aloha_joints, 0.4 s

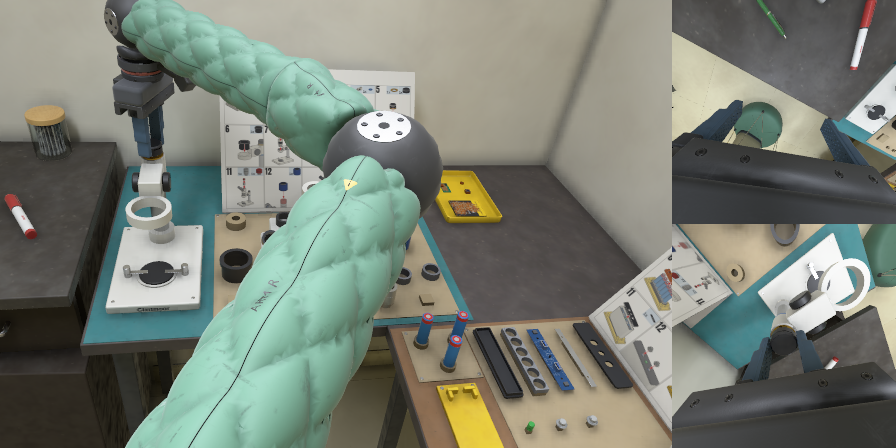R joints 102 23 -97 75 101 -91 149, 923 -54 215, -1 0 -100, -99 14 1, 35. L joints 90 53 -71 117 -82 107 -85, 671 239 254, 0 0 -100, 50 -87 0, 110. Torso joints 564. Camera 117 -381 680, 81 0 -59, 7 -99 10
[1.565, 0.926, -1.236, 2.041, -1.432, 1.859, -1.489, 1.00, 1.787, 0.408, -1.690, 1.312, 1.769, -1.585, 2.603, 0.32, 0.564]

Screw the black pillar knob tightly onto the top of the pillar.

[1.565, 0.926, -1.236, 2.041, -1.432, 1.859, -1.489, 1.00, 1.787, 0.406, -1.690, 1.313, 1.769, -1.586, 2.607, 0.45, 0.564]
